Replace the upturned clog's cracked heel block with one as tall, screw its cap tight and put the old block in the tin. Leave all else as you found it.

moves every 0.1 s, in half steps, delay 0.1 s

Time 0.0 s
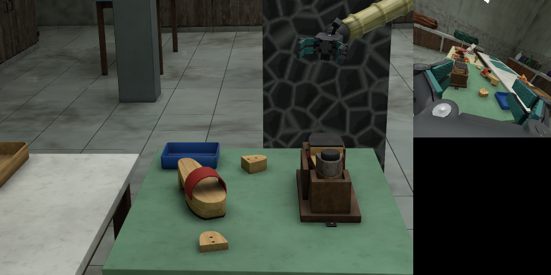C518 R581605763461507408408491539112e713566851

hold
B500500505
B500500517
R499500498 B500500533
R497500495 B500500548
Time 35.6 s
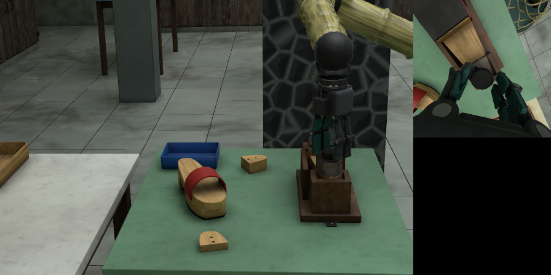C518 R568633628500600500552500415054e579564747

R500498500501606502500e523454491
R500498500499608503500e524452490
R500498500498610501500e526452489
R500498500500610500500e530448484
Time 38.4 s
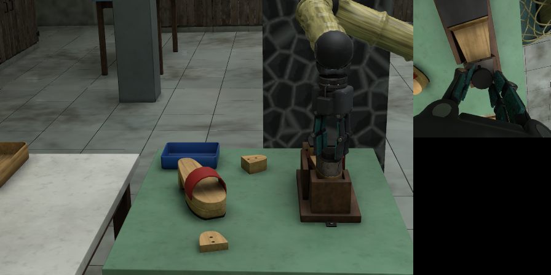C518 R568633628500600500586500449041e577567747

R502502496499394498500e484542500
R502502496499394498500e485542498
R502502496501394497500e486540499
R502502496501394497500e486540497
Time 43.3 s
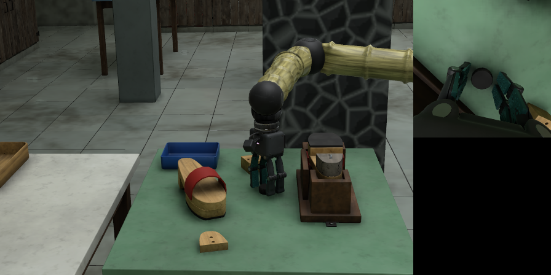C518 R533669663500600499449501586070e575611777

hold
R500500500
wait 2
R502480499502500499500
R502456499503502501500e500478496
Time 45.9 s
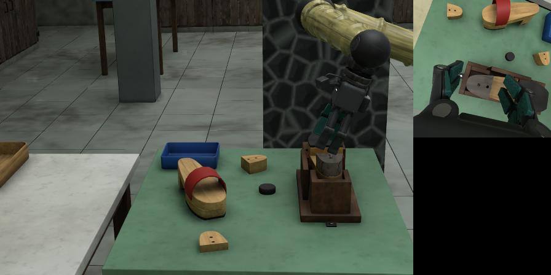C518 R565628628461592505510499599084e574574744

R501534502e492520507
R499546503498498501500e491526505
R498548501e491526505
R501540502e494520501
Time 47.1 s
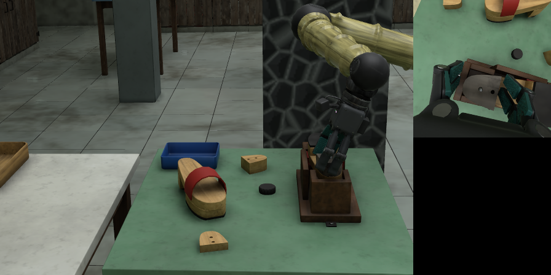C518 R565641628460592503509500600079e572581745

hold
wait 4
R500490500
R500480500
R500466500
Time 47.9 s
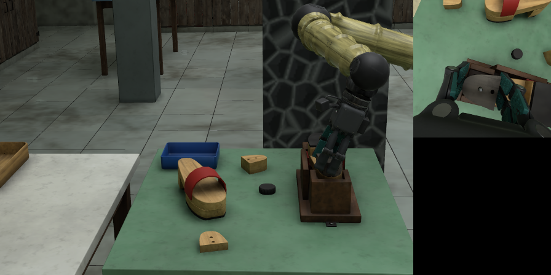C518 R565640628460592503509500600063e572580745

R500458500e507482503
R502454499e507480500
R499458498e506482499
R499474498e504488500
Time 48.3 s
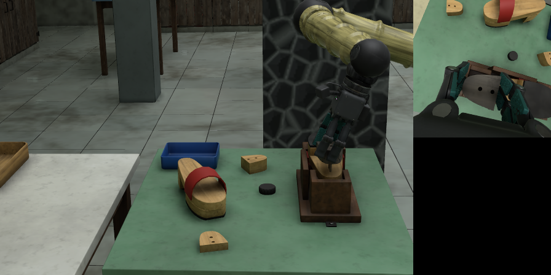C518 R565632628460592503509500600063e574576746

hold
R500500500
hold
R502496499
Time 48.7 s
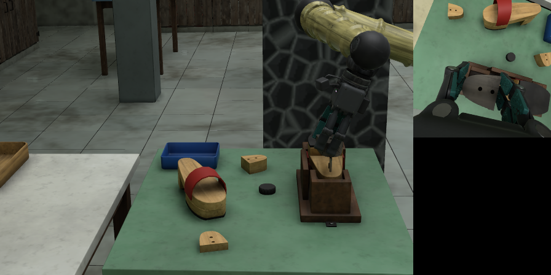C518 R565629628460592503509500600063e574575746

R499476503
R492454510e508482514
R469444535e512484539
R445450561e515492564
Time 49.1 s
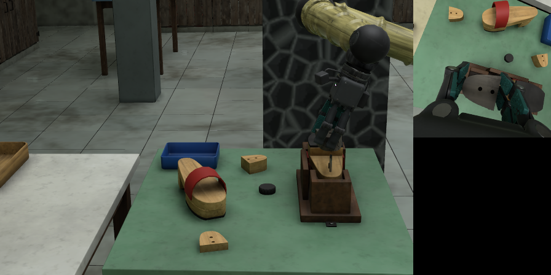C518 R564624629460592503509500600063e575572747

R428476582499500498500e514510582
R421504591e513526588
R420524592500498500500e513534585
R420530592e515536580
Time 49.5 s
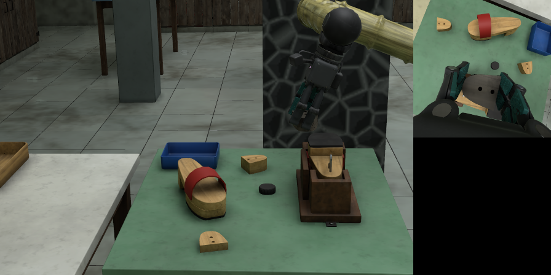C518 R550618645461592503508501600063e578574763

R421532591e516536574
R421532591e518538573
R420532589e518536566
R420534589e520534560
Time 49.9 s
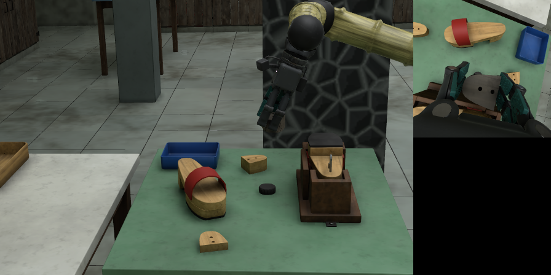C518 R532625665461592503508500600063e582582780

R420532589e520534558
R423532590500498500500e520534553
R421532591e520526546
R421532591e519524540
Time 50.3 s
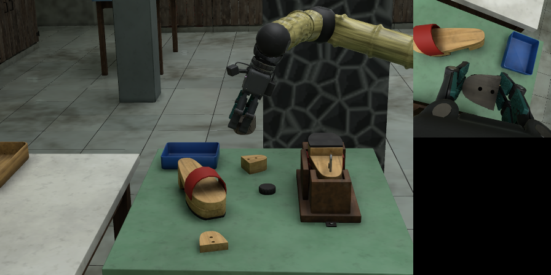C518 R515632685461592502507501600063e586590793

R420532589501500502500e517528536
R420532589e514528531
R422534588e511530526
R426536583e507530519
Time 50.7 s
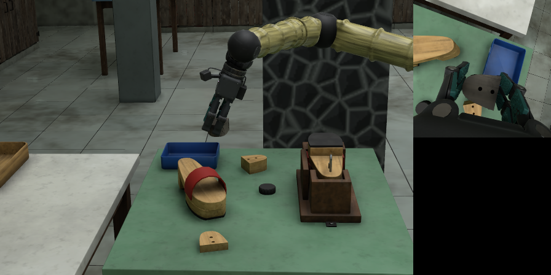C518 R497639705461592503507500600063e590596801

R438536572
R451534555
R468528533
R481520516
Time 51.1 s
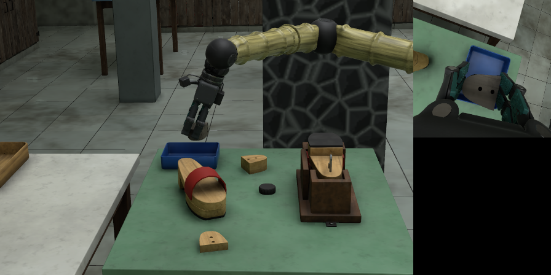C518 R483648721461592503507500600063e591601804

R494512506
R498506501500498500500
hold
hold
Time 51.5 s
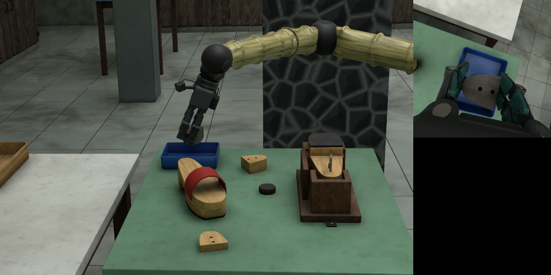C518 R480651724460592503506500600063e591602804

hold
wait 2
R503498498
hold
hold
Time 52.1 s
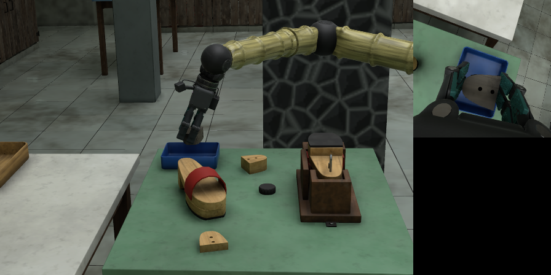C518 R481651724460592502506500600063e591602804

R499498498
hold
R502502499e497510499
R502524499e499520503
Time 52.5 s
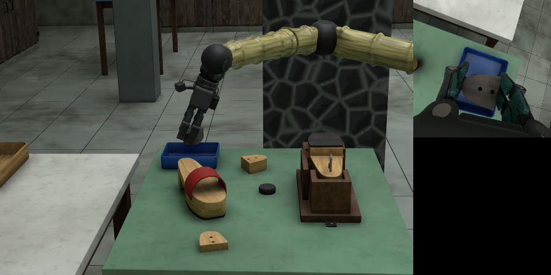C518 R481651724461592502506500600063e591602804

R500550500e499522503
R497558499e498524501
R500552500e498522501
R502542499e497516499
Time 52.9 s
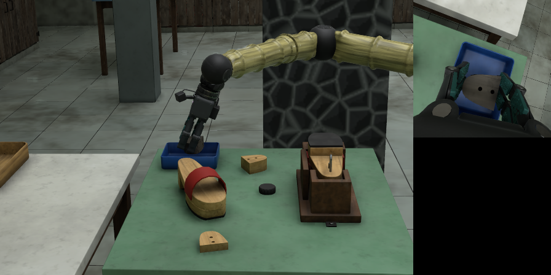C518 R480660724461592502506500600063e590607805

R500530500e497516499
R502514499e501508502
R502504499
hold
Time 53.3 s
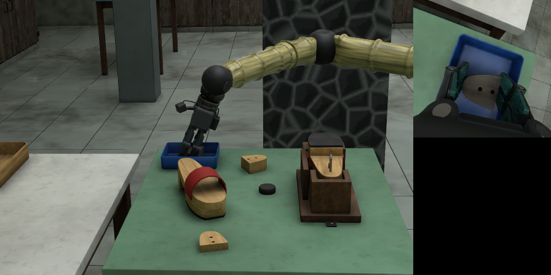C518 R480666724460592502506500600063e590610805

hold
R500500500500500500500
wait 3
R499500498500500500510
hold
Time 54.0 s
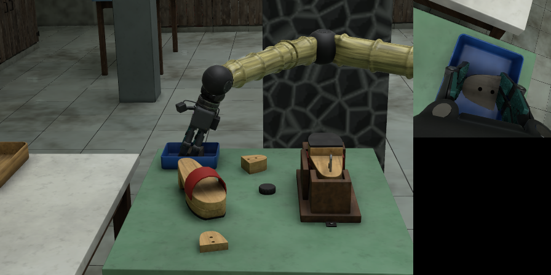C518 R480666724460592502506500600063e591609805

hold
R502498499
hold
hold
R500480500
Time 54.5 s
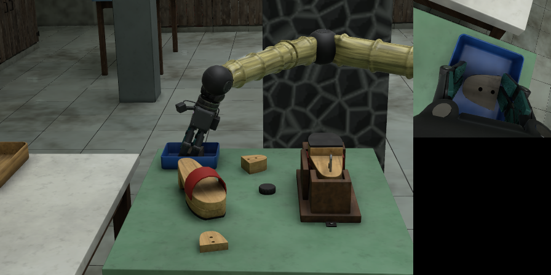C518 R480666724460592502506500600073e590609805

R502456499500502500500
R507432496498510497500e499474494
R520422490493520492500e499474494
R554438477485540486500e505472501
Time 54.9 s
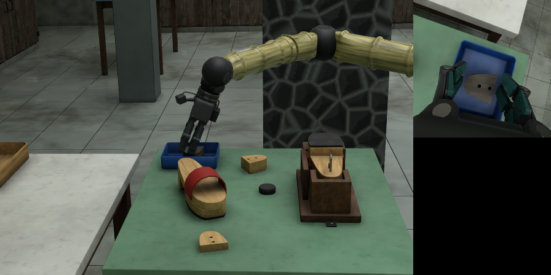C518 R481658723461592503509501600073e591606804

R589462466479560480500e509478507
R604490459478572476500e506494506
R602508460482576474500e501502502
R603520462486576473500e501504502
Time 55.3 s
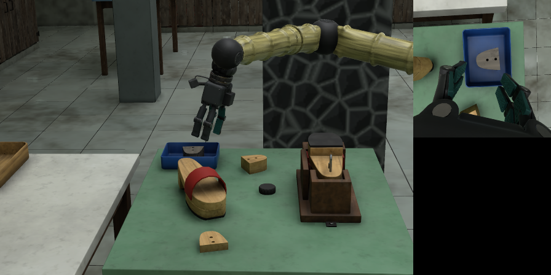C518 R497649717474597502548511587073e592602805

R601520463489574474500e502504503
R592518466491564477500e502506503
R578516470496550481500e498510501
R557514478499532487500e497508499
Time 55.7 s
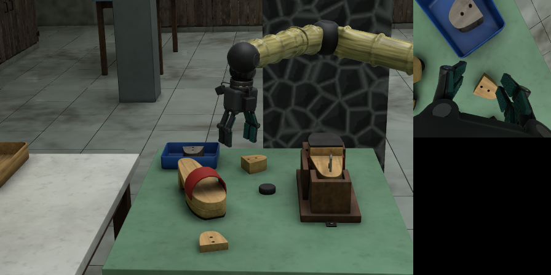C518 R518653710493600501587506550073e593602806

R536508483499518491500
R522506489499510494500
R510502497
R504502500
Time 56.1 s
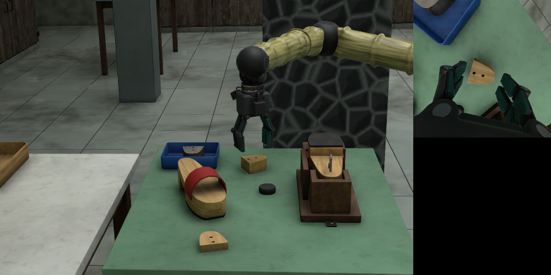C518 R527655706500600501594500534073e592603806

hold
hold
hold
R501516495500502500513
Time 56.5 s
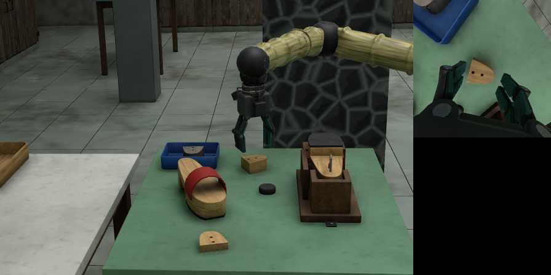C518 R528655706500600500594500534073e593603807

R504534491
R505546492
R502546496e498524501
R500538500e499524503
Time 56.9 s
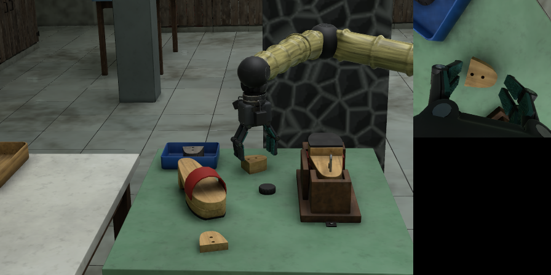C518 R528663705500600501594499533086e592605806

R500528500
R502514499
hold
hold
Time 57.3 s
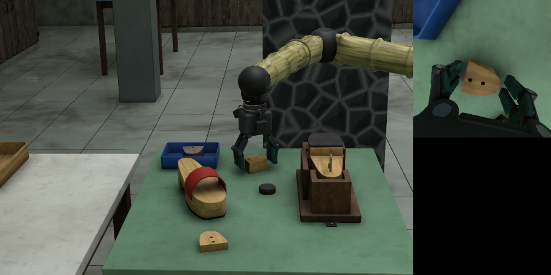C518 R528668705500600500595500533086e592609806

hold
hold
R500498500500500500467
hold
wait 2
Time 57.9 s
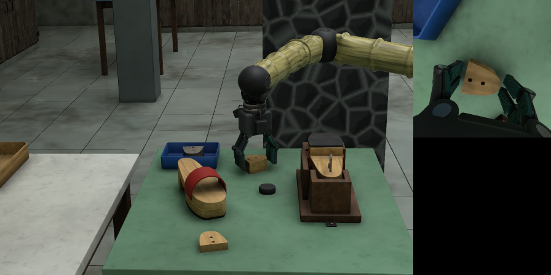C518 R528668705500600500595500533075e592609807

hold
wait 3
R499476498500504500500
R501448497500512500500e501478497
R502412492500526500500e502462496
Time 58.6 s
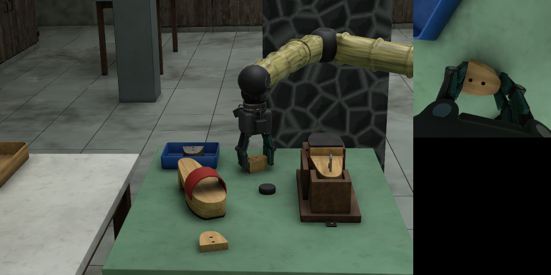C518 R528666705500600500595500531063e592608807

R507392484500542500500e500448488
R512380470500554500500e492442475
R517384455503560501500e488438465
R526398434503566501500e483434452
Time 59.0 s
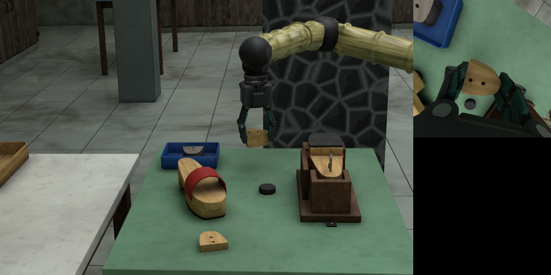C518 R530645702500600499600500503063e592598804

R533418415500572500500e479438441
R540442399500574500500e474446432
R546462389501576502500e471454424
R547476384501576502500e473454419
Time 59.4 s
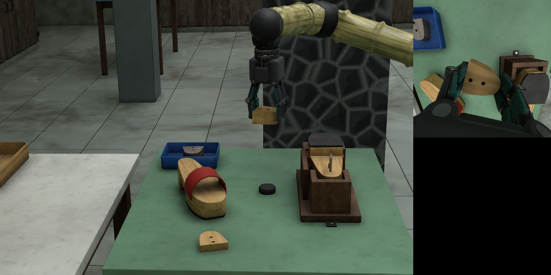C518 R537626684500600500588500452063e587584792

R549480383500576500500e478452416
R549482383498574501500e480452412
R549482383498572501500e484454410
R547488384498566501500e486458406
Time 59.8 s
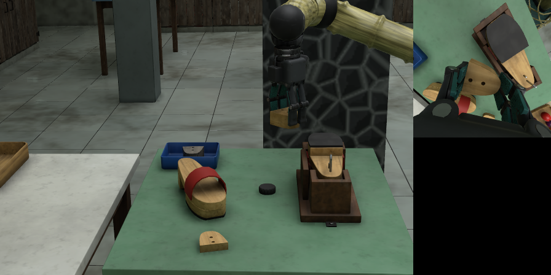C518 R547622659500600501548500412063e582574773

R546496386498560501500e490462406
R539510402498550501500e492474416
R532522425498538501500e492486435
R518528457498524501500e493498460
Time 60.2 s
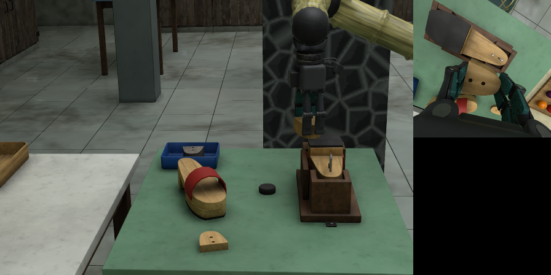C518 R557621635500600500505500400063e580565753

R508528479498514501500e494506482
R503520493
R499510498500502500500
R500502500
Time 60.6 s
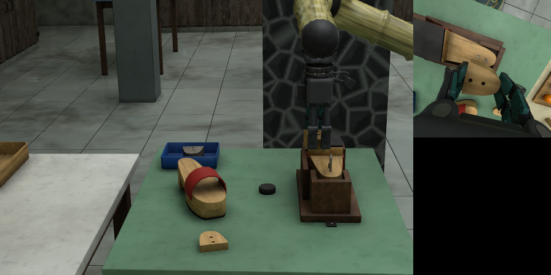C518 R560627629500600500492500400063e578566747

hold
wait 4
R500500500
hold
hold
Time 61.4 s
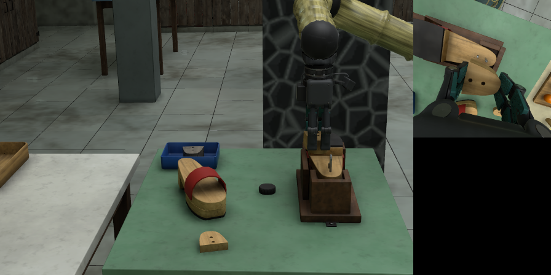C518 R560627629500600500492500400063e578566747

R500500500
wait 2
R521500499
R538502498499502498500
R538506498e500500504
R528512500500500500500e498506504
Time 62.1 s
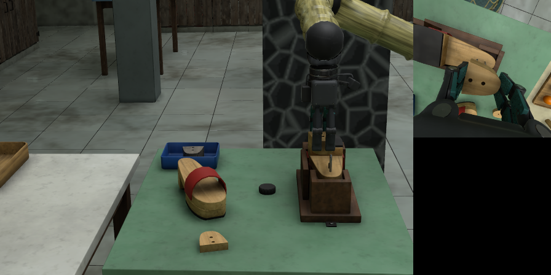C518 R564628628500600500491500400063e579564747

R512512500
R504504500
hold
hold
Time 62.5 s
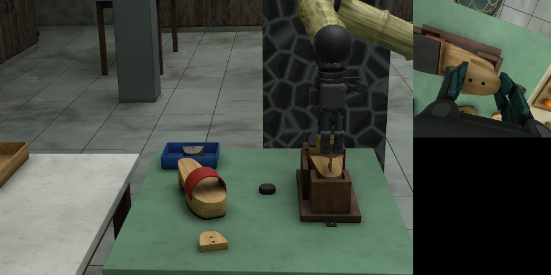C518 R568630628500600500491500400063e579565748

hold
R502502499
R502506499
R499508498
R499510498
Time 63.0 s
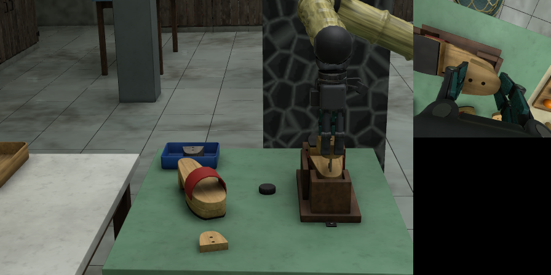C518 R568630628500600500491500400063e579565748

R500512500
R500512500
R500510500
R500510500
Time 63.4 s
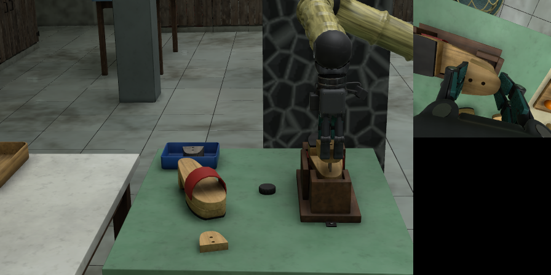C518 R567633628500600500491500400063e578566748

R500510500
R502510499e496512500
R502510499
R500512500
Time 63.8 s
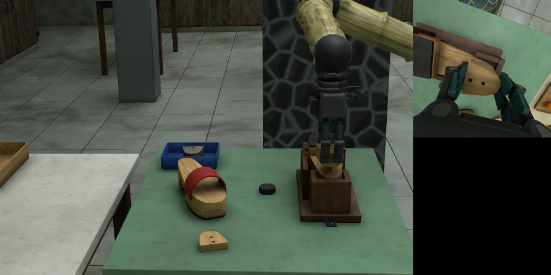C518 R568635628500600500491500400063e578568747

R500510500
R500510500
R500510500
R502512499
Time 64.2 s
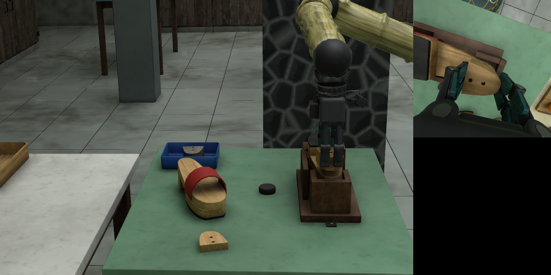C518 R567638628500600500491500400063e577569747

R502512499
R500512500
R500510500
R501510502
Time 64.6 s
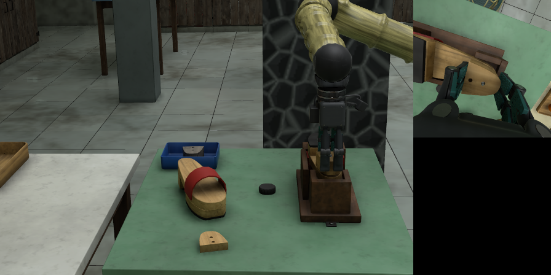C518 R567640628500600500491500400063e577569747

R503510501e496510500
R500508500
R500508500
hold
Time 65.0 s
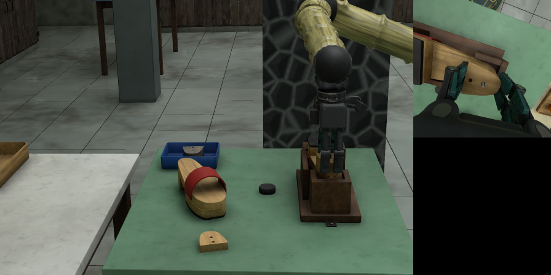C518 R568641628500600499491499400063e576571748

hold
R500500500500500500500
hold
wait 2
R499500498500500500515
